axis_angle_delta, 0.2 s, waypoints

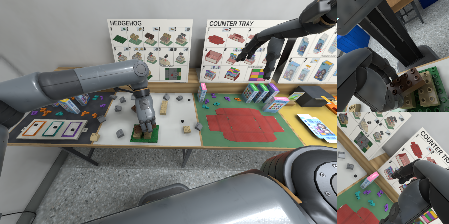R 400 -377 305, 0 0 -100, 100 1 0, 96, tips 17 -13 122, 29 106 123, 6 107 125, -18 107 121. L 410 10 71, 1 -1 -100, 100 8 1, 26, tips 17 -23 123, 25 -66 125, 6 -66 124, -13 -42 56. Head -14 51. Camera 124 -19 496, 61 -15 -77, -24 -97 0

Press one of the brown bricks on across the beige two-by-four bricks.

right position: 0.0 0.0 0.0; rotation: -0.56 -0.82 -0.09 0.3; thumb: 0.0 0.0 0.0
left position: -1.0 2.8 -0.9; rotation: 0.03 -0.01 -1.00 19.9; gripper: 1.2; thumb: 0.2 -1.9 -0.5; index: -0.1 1.1 -0.3; middle: 0.0 0.8 -0.3; ring: 0.0 0.0 0.0
